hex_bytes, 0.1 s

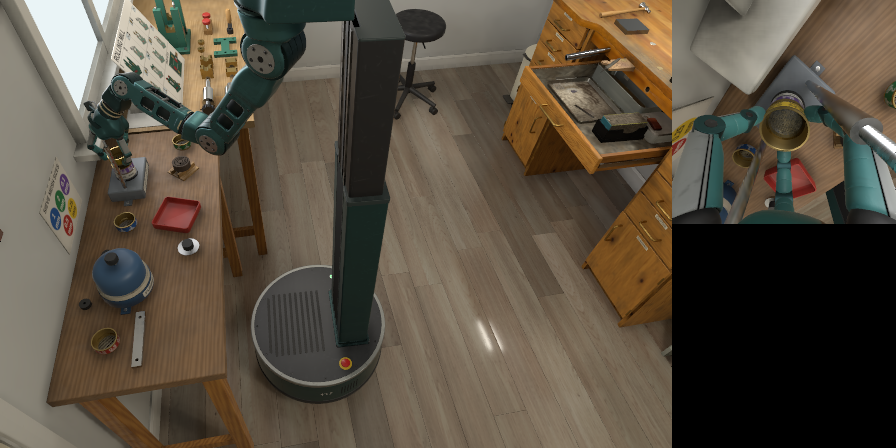R -619 926 1019, -13 99 3, 93 12 34, 52, tips 0 -33 153, 30 18 152, -30 17 152. Base. Camera 1048, 2 77 64, 100 -2 0

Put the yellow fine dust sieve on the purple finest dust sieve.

7FE80482F800800800BF3800800800800800800800800800800800800
